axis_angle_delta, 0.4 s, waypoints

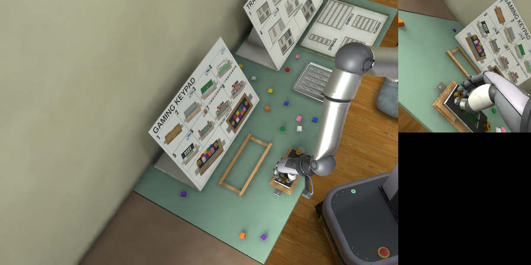R 487 -37 43, 0 0 -100, 69 -72 0, 11, tips 11 27 104, 20 52 105, 5 50 105, -8 36 47. Base. Camera 776 497 1312, -5 -53 -85, -96 25 -10

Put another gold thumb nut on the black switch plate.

position: 0.0 0.0 0.0; gripper: 1.5; thumb: 0.0 -0.3 0.0; index: 0.0 0.2 0.0; middle: 0.0 0.3 0.0; ring: 0.0 0.0 0.0
base: 0.0 0.0 0.0
